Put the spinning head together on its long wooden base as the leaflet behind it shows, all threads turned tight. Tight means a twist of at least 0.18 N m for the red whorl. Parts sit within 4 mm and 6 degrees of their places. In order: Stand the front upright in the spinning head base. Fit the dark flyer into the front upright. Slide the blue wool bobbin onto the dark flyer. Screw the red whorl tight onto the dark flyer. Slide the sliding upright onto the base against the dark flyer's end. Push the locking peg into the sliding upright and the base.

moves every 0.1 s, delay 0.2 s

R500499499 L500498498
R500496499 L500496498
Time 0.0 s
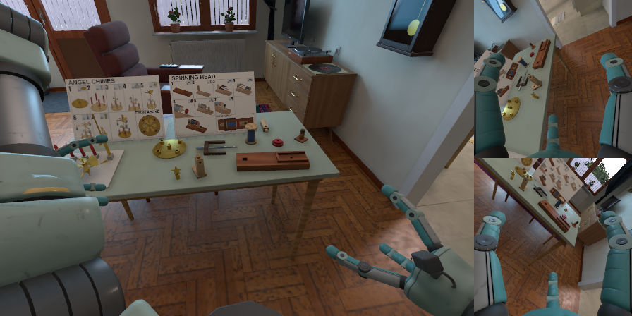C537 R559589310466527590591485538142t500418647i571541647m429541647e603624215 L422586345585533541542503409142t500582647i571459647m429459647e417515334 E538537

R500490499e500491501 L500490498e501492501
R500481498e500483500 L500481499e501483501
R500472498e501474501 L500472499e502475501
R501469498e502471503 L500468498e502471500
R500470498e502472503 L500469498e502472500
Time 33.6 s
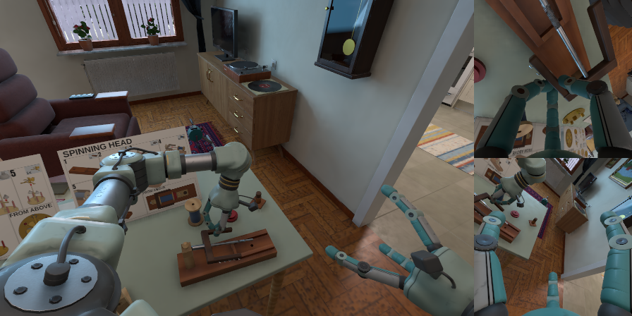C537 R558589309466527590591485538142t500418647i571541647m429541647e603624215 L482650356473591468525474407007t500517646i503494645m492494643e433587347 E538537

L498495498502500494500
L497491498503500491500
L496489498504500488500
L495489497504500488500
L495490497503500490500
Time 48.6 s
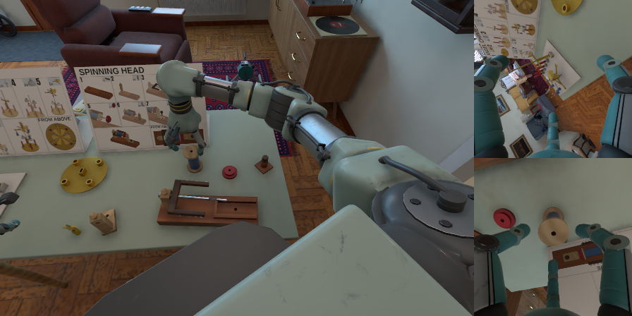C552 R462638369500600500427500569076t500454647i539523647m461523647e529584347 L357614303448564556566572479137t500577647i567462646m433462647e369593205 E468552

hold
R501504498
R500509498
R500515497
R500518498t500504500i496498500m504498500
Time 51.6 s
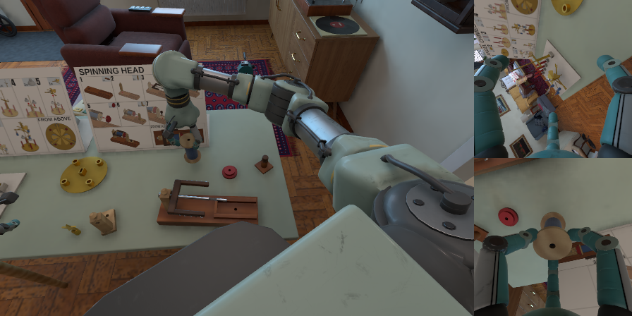C552 R461632369500600500427500569049t500467646i528516646m472516646e528581348 L357614303448564556566572479137t500577647i567462646m433462647e369593205 E468552

R502494507493511512500
R504491511489517519500
R507489511487519524500
R514488505490518527500
R522488497495516529500
R533488487501512530500
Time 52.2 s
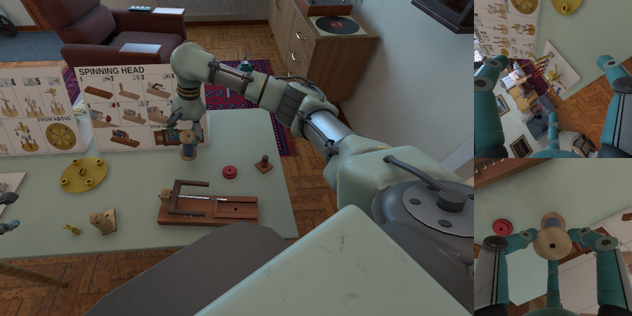C552 R462629372475596489443495582049t500467646i528516646m472516646e541585347 L357614303448564556566572479137t500577647i567462646m433462647e369593205 E468552

R540488479506510531500t500516495i482487493m518488493e587535465
R544490472509507530500e589529456
R545493469509504529500e585520450
R543495468508502526500
R540498469507500523500
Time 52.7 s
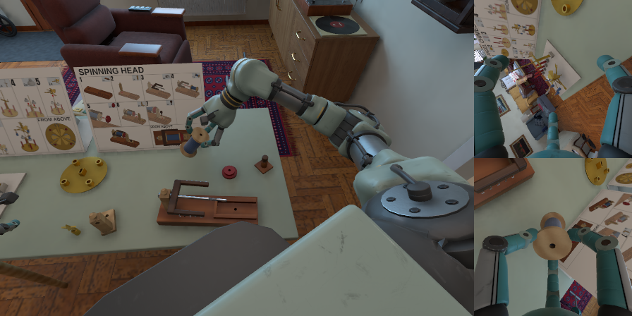C552 R475624365434575501466469589049t500467646i528516646m472516646e579597332 L357613303448564556566572479137t500577647i567462646m433462647e368593205 E468552

R538500469507499521500
R538503468506499520500e550502447
R539506466504499519500e543505443
R539510464502499518500e533513437
R542514461500498517500e524522427
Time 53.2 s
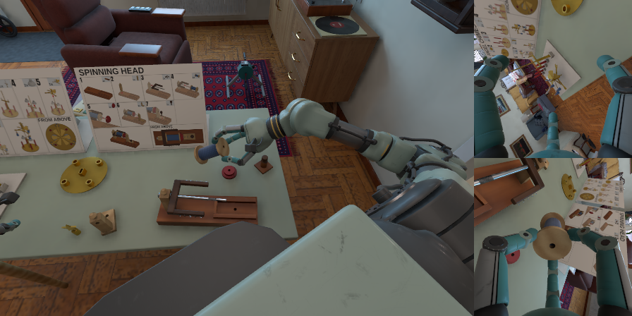C552 R492623351413548507480450584049t500467646i528516646m472516646e606598308 L357614304448564556566572479137t500577647i567462646m433462647e368593205 E468552

R546519456497498517500e514529417
R548523453496497517500
R545524453495497516500
R533524461496497514500
R519524470497497511500
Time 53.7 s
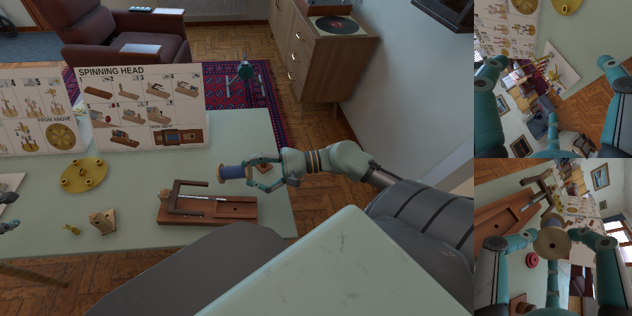C552 R512630333403524504491448585049t500467646i528516646m472516646e612608273 L356613304448564556566572479137t500577647i567462646m433462647e368593206 E468552

R504522482
R494519491
R492512497
hold
hold
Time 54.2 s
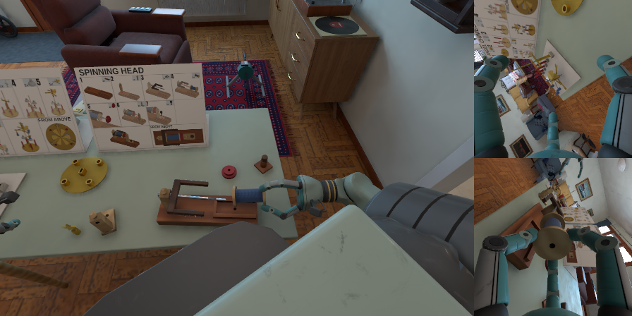C552 R517640324401512501495450587049t500467646i528516646m472516646e608615264 L356614304448564556566572479137t500577647i567462646m433462647e368593206 E468552

Ri483487492
hold
R500500499
R498502497500500501500
R496504496500501502500
R494504496
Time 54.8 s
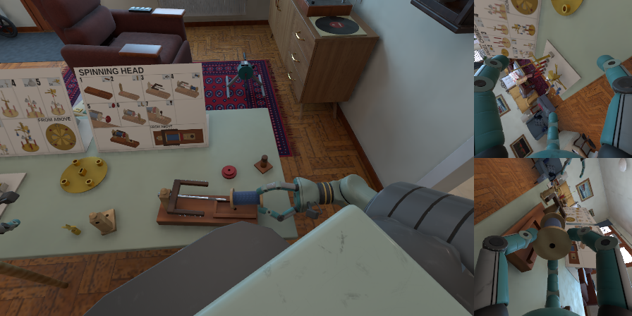C552 R516641324401512501495450587049t500467646i528516646m472516646e607615264 L356614304448564556566572479137t500577647i567462646m433462647e368593206 E468552

R494502497
R494501499
R494500499
R494500500500500501500
R494500499500500502500
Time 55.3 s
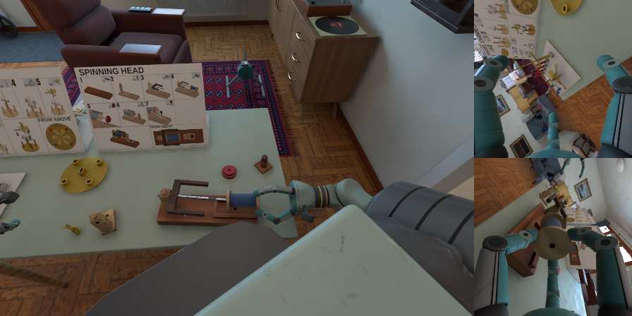C552 R513643323401511502496450587049t500467646i528516646m472516646e605618263 L356614304448564556566572479137t500577647i567462646m433462647e368593206 E468552

R495500499500500504500
R495500499500500505500
R495497500500500505500
R495494500
R496491500500500502500
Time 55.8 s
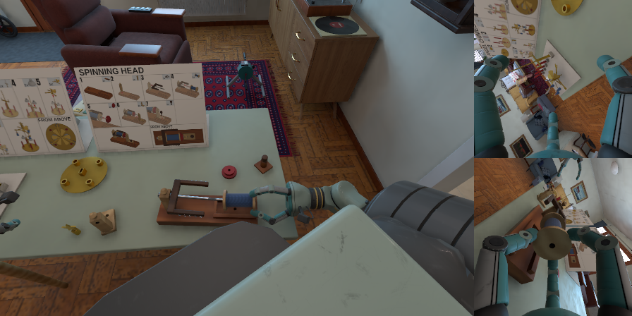C552 R511643323400505502499450587049t500467646i528516646m472516646e602621262 L356614304448564556566572479137t500577647i567462646m433462647e368593206 E468552

R496490499
R497492499
R498495499
Rt500516494i483487492m516488493
Rt500516494i484487493m511492496
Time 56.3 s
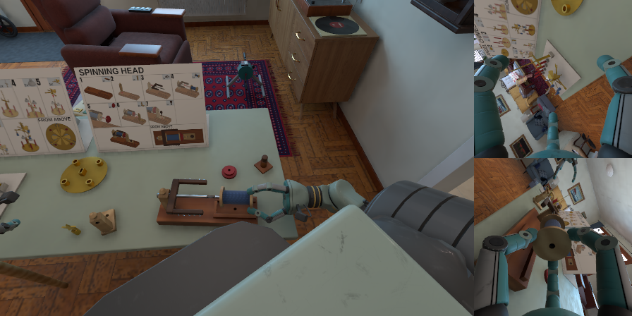C552 R509640323400504502500451587040t500470646i525514645m478512644e602621263 L356614304448564556566572479137t500577647i567462646m433462647e368593206 E468552

Rt500514495i490493497m509491497
hold
R504499499m509491496
R508498499i491492495m510490495
R512498499
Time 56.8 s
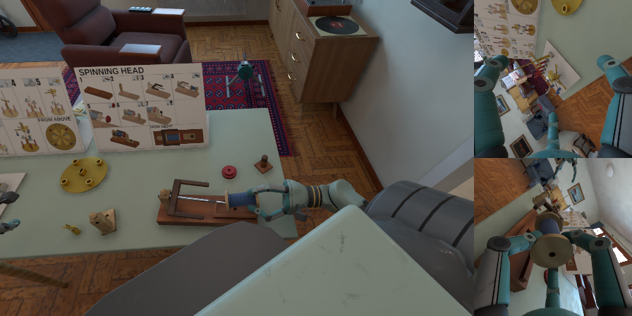C552 R509640323400503502500451587031t500474645i519510644m480511645e602621263 L356614304448564556566572479137t500577647i567462646m433462647e368593206 E468552

R513498499
R510499499
hold
Rm509489495
hold
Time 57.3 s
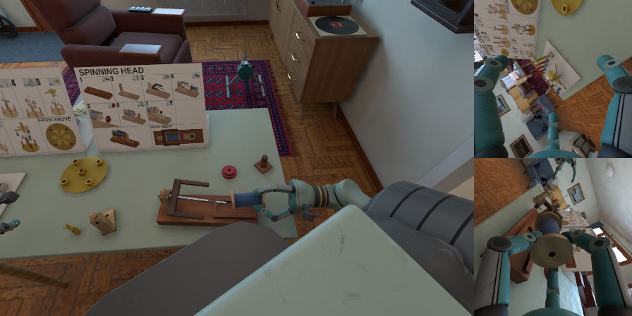C552 R513640323400504502500450587031t500474645i519510644m480511645e604619262 L356614304448564556566572479137t500577647i567462646m433462647e368593206 E468552

hold
R496505494501509499500
R491510489501517497500
R490510489501516497500
R492504494
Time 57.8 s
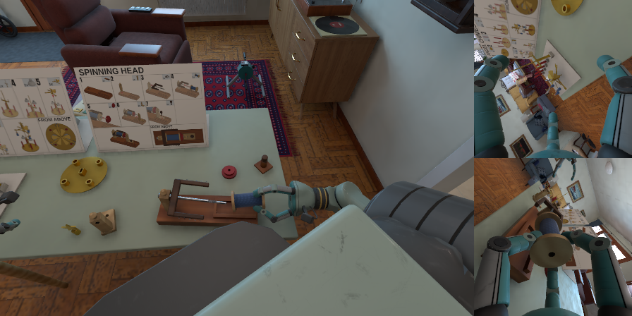C552 R512642321401505510507450586031t500474645i519509644m480511645e601620255 L356614304448564556566572479137t500577647i567462646m433462647e368593206 E468552

R493501499
R494500501
R494500501500500501500t500515494i492492496m509489495
R495500500500500502500
R495500499501500504500
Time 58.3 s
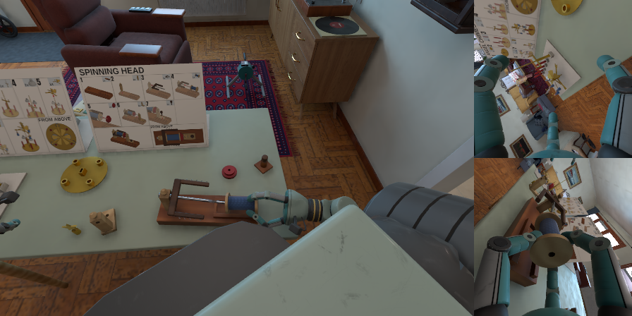C552 R508643321402506518512449585031t500474645i519509644m480511645e598622250 L356614304448564556566572479137t500577647i567462646m433462647e368593206 E468552

R496498499501500505500
R496495499501500505500
R496492500
R496489500500500502500
R495488500
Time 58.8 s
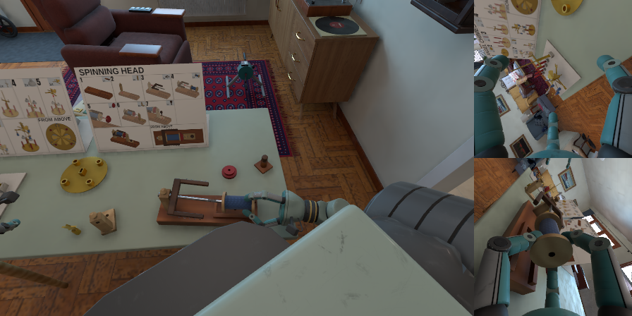C552 R506642321402500518516449585031t500474645i519509644m480510645e595625250 L356614304448564556566572479137t500577647i567462646m433462647e368593206 E468552

R497491499i493492496m509488494
hold
hold
hold
R495498500500500501500
R490497501500500502500
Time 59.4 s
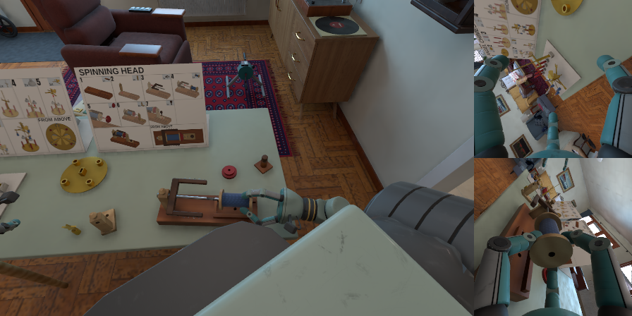C552 R505640321402499518516450585031t500474645i519509644m480510645e595625250 L356614304448564556566572479137t500577647i567462646m433462647e368593206 E468552

R485497501
R483497501
R481498501t500514495i494492497m508488495
R479499501
R477500501
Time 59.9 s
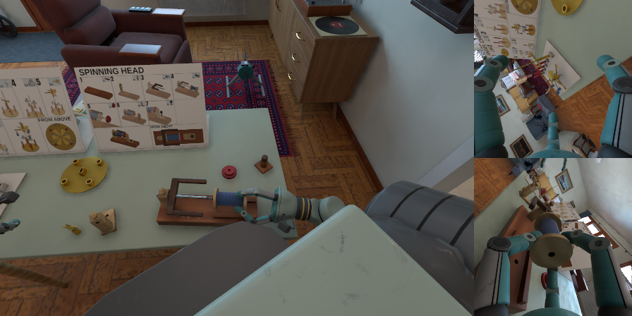C552 R499639322402498518517450585031t500474645i519509644m480510645e592627252 L356614304448564556566572479137t500577647i567462646m433462647e368593206 E468552

R475501501501500501500t500515494
R475501502
R475502502500500502500
R476503501500500502500
R477503501500500503500
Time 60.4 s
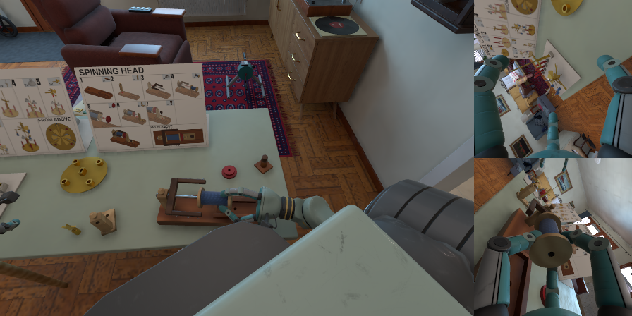C552 R488640323402497518517450585031t500473645i519509645m479510645e585632255 L356614304448564556566572479137t500577647i567462646m433462647e368593206 E468552

R479504501500500504500
R481504501500500504500i495492497
R484503501500500504500
R487502500501500504500
R490502500501500503500
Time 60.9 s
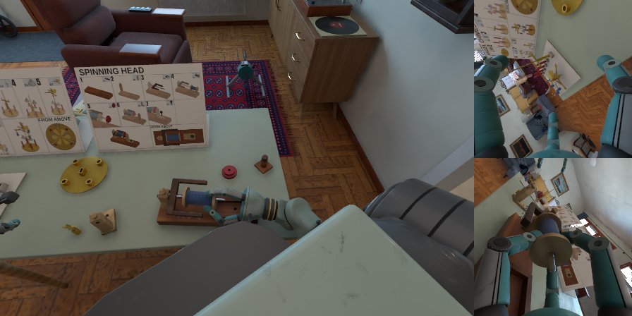C552 R478642323402492518520451585031t500473646i519509645m479510645e575637256 L356614304448564556566572479137t500577647i567462646m433462647e368593206 E468552

R492501500500500503500
R495500500
hold
hold
hold
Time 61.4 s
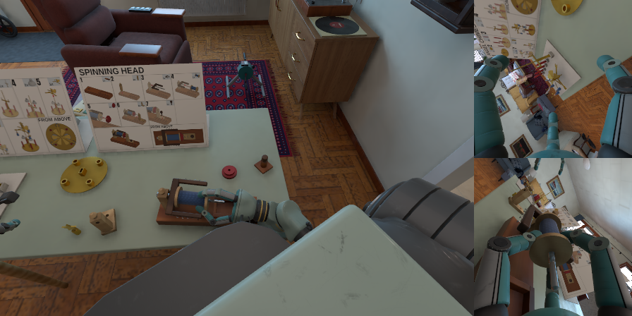C552 R474643324402487518522451585031t500473645i519509645m479509645e571638256 L356614304448564556566572479137t500577647i567462646m433462647e368593206 E468552

Rt500508497i498496498m504494498
R501500500t500499500i499500500m501500500
Rt500498500i501501500m499501500
Rt500497500i502502500m497501500
Rt500497500i503502500m496502500
Rt500492501i510506501m491505501
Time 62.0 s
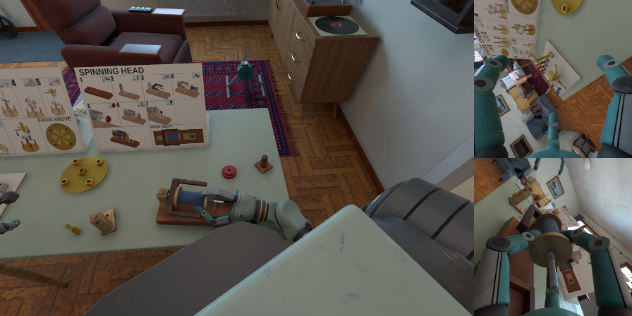C552 R474643324402487518522451585034t500471646i520509645m479510645e571638256 L356614304448564556566572479137t500577647i567462646m433462647e368593206 E468552

Rt500487500i512508501m489508501
Rt500487500i510508501m491507501
Rt500488500i506506501m494505501
Rt500491501
R501498498
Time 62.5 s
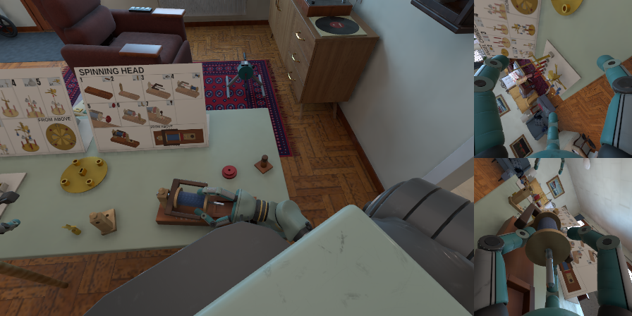C552 R474643324402488518522451585060t500459646i532517646m468517646e571638256 L356614304448564556566572479137t500577647i567462646m433462647e368593206 E468552

R502499498i501501500m499501500
R505499498t500499500
R509500498t500501500i501500500
R516498497t500502500
R522494496t500503500
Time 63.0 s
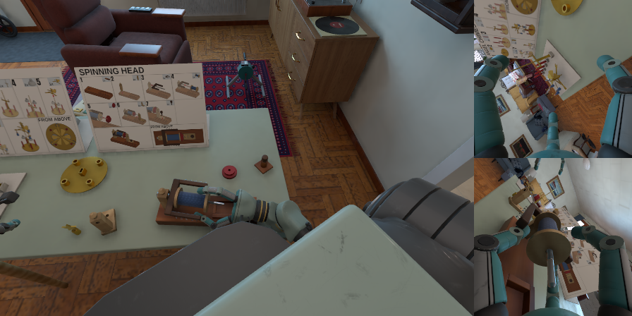C552 R475643323402487518522451585068t500453647i534520647m466519647e572638255 L357614304448564556566572479137t500577647i567462646m433462647e368593206 E468552

R526486495500500500500t500504500
R525476496501499498500
R522471499501496494500t500499500i503502500m497502500
R517471502502492488500t500501500
R511475506503487482500
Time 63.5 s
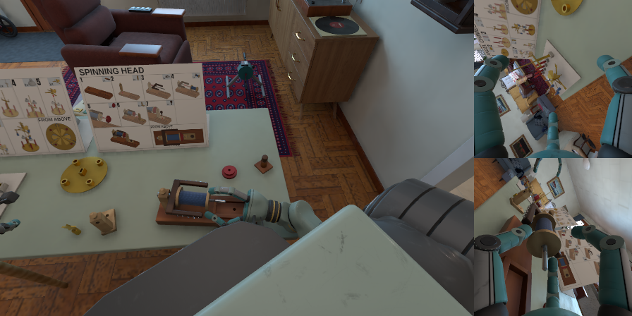C552 R484638322402489517520450584065t500457647i534520647m465519647e583633255 L356614304448564556566572479137t500577647i567462646m433462647e368593206 E468552

R506479509504484477500t500501500
R503484512506483475500
R503488514509482474500
R503492516513482474500
R504496518518481474500e499459572
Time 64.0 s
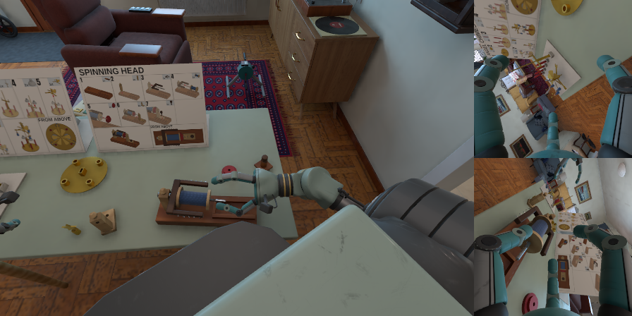C552 R488629325402520496486445582069t500457647i537521647m463521646e602616287 L356614304448564556566572479137t500577647i567462646m433462647e368593206 E468552

R504500520521481475500
R503502522522480476500
R503505524522479476500
R503507525521479476500
R502509526521479475500
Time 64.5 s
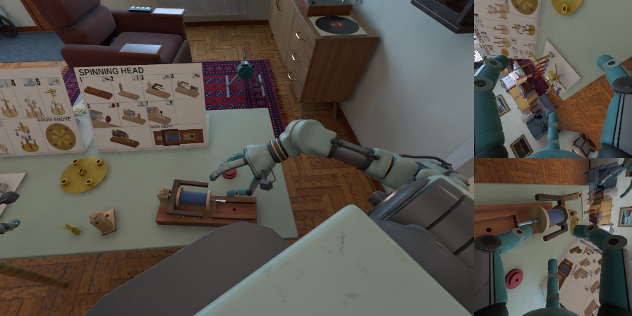C552 R490630333421559481442439554070t500457647i537521647m463521646e598600316 L356614304448564556566572479137t500577647i567462646m433462647e368593206 E468552

R502511527520479475500
R501514529520478475500
R500518531518478475500
R499520533517478474500e447500527
R499522534516479474500
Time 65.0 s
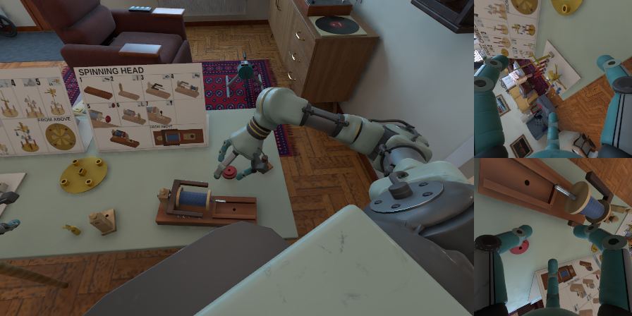C552 R492637346456588484410458512070t500457647i537521647m463521646e581595333 L357614304448564556566572479137t500577647i567462646m433462647e368593206 E468552

R499525532515481475500
R500528528513484478500
R500529520510488484500
R501529510
R501523503
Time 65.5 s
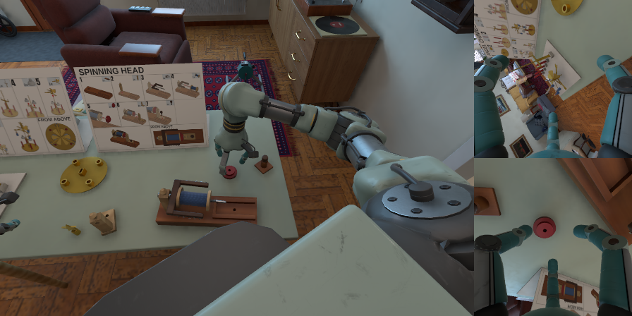C552 R493649360495600497403494478070t500457647i537521647m463521646e561596339 L357614304448564556566572479137t500577647i567462646m433462647e368593205 E468552

hold
hold
hold
R500499499500500500500
hold
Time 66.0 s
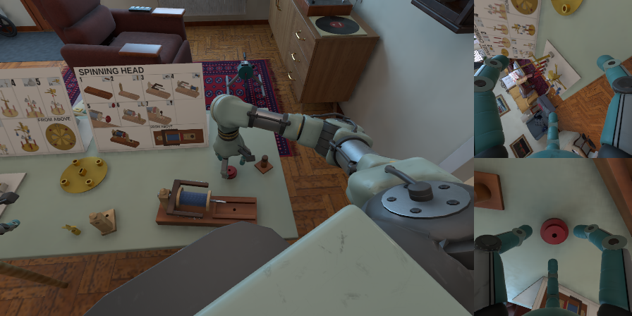C552 R493656362500600500403500474070t500457647i537521647m463521646e559600338 L357614304448564556566572479137t500577647i567462646m433462647e368593205 E468552

R501502498
R501506498
R500511497
R500516498500500499500
R500517498t500505500i496497500m504498500
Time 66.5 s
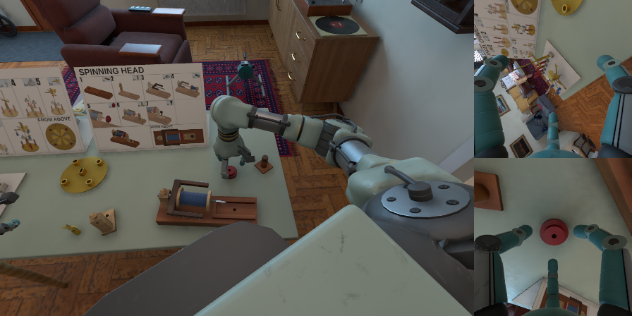C552 R493658362500600500403500474070t500457647i537521647m463521646e559601337 L357614304448564556566572479137t500577647i567462646m433462647e368593205 E468552

R500515498
R500510499t500505500i496497500m504498500
R501505499t500505500i495498500m504498500
Rt500505500i495498500m504498500
Rt500505500i495498500m504498500
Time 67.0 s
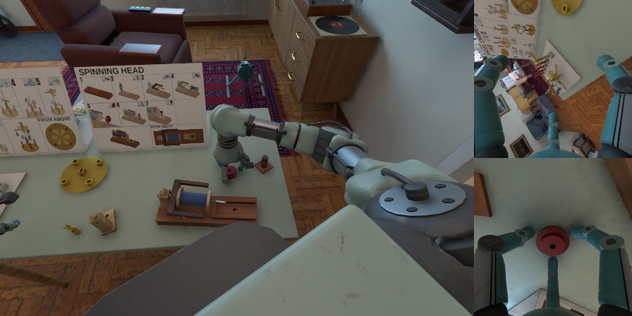C552 R492664362501600500403501474061t500462647i534519647m466519646e558604336 L357614304448564556566572479137t500577647i567462646m433462647e368593205 E468552

Rt500505500i495498500m504498500
Rt500505500i495498500m504498500
Rt500505500i495498500m504498500
Rt500503500i495498500m504498500
Ri499499500m501499500
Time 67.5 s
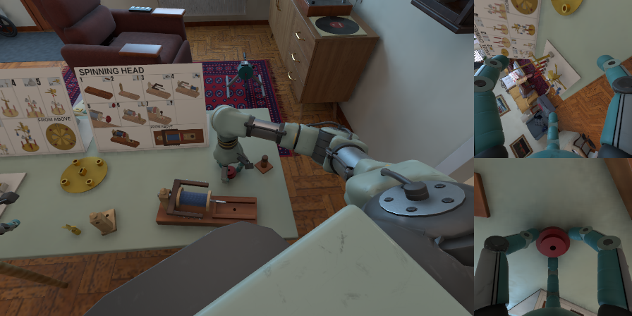C552 R492664362500600500403500474050t500469647i529517647m470517646e558604336 L357614304448564556566572479137t500577647i567462646m433462647e368593206 E468552

Rt500507497i492495497m508495497
R502499500t500513495i484491494m516491494
R502495500t500516493i480488491m520488491
R501488499t500515494i481490492m520488492
R500480499t500514495
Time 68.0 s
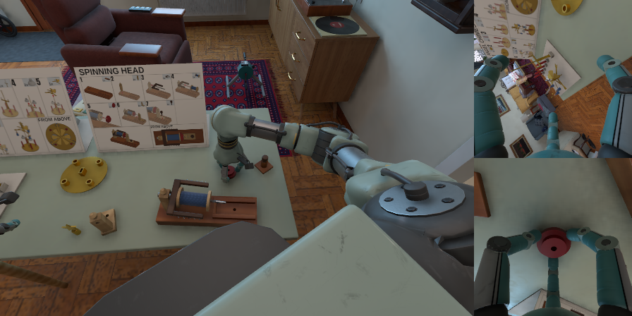C552 R493664362501600500403501474045t500472646i527515646m472517646e558604336 L357614304448564556566572479137t500577647i567462646m433462647e368593205 E468552

R500474499i482491493
R501472499
R501473500e500489507
R501478499
R500485499
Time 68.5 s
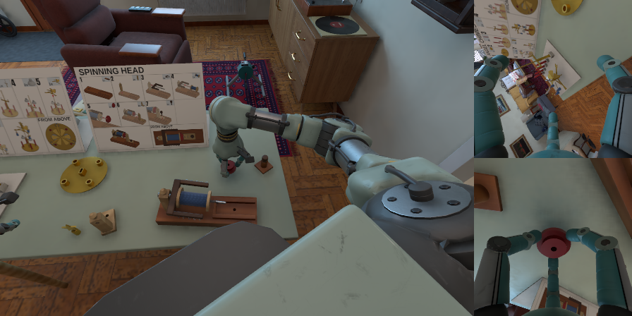C552 R493654362501600500403501474045t500472646i527515646m472517646e559598339 L357614304448564556566572479137t500577647i567462646m433462647e368593205 E468552

hold
hold
hold
R504495493497505506500 L516500502494509505500
R507491485494511512500 L532502505487519509500
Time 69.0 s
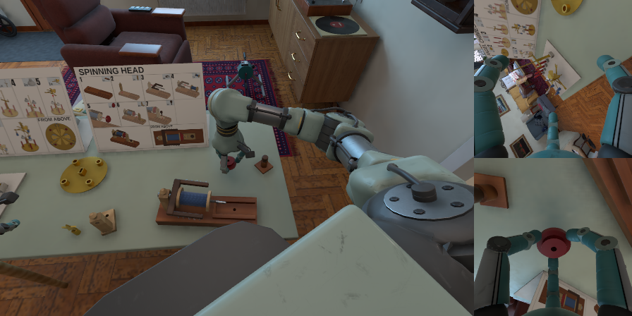C552 R493651362501600500403501474045t500472646i527515646m472517646e559597340 L357614304448564556566572479137t500577647i567462646m433462647e368593205 E468552

R512487476490518519500 L551505508479531515500
R514486470488522524500 L562506510475538519500
R515485468486524526500 L569507511474543522500
R515484467486525527500i481492493m520487492 L571507512476545523500
R514484467485525527500e560500460 L571508512479546524500
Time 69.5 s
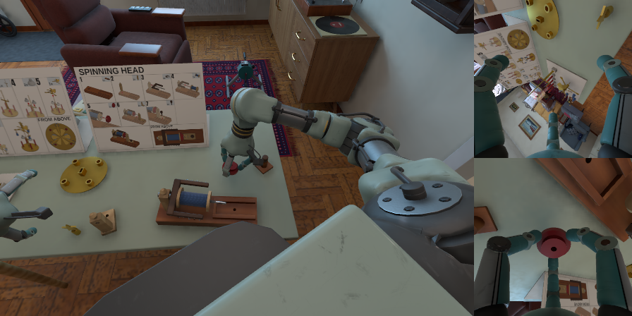C552 R496646351472595490404472502045t500472646i527515646m472517646e578597333 L378616307458570557529570435138t500577647i567462646m433462647e369593215 E468552

R513485467486524527500e558499455 L570509512482547524500
R512487469486521528500e552498453 L570508511483548523500
R510489472486518529500e546498452 L570508511482548522500
R508491475486516530500e537504450 L569508512481548521500
R507492477486515530500e527515445 L568508512481548520500
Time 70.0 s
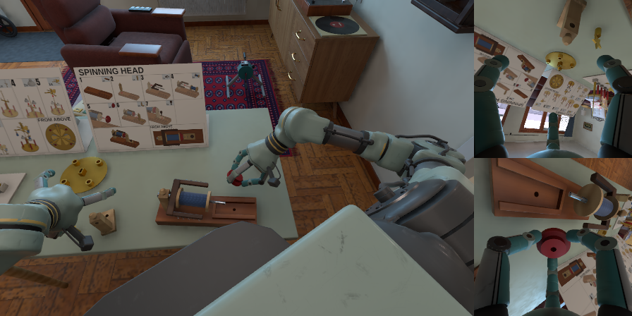C552 R500640337431572488431441541045t500472646i525516646m471516646e603596313 L410621313475575561451544425138t500577647i567462646m433462647e373594233 E468552

R506493477487514530500i483491493m521489491e517528437 L565507512480546517500
R506494477487514530500 L562506511478545514500
R505495477488514530500 L558505511476543512500
R503496478488513528500 L555505510476541510500
R499500482490511523500 L548504509478536508500
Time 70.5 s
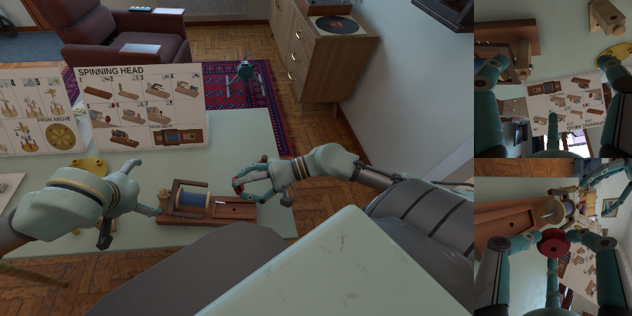C552 R501636328405531496474429566045t500472646i526516646m471516646e610607284 L439625318492589545404506472137t500577647i567462646m433462647e384587258 E468552

R494505486493508518500 L539503507482529506500
R489510491496505511500 L523501503489518504500e522494522
R487511495 L510500501
R490508498i484490493m522490491 L502499499
hold
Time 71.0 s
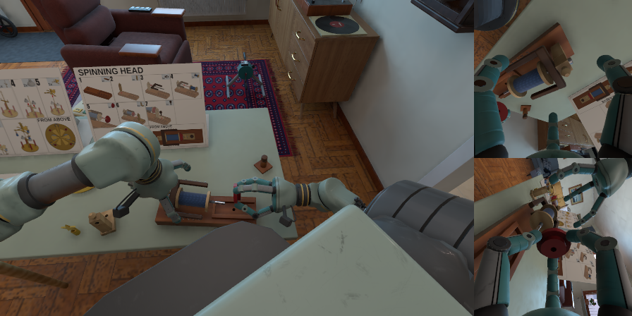C552 R499638323400506506501433575045t500472646i526516646m471516646e600621265 L454627321497597524401495511137t500577647i567462646m433462647e395581273 E468552

hold
hold
Rt499514495i482492493m521488491
hold
L498499498
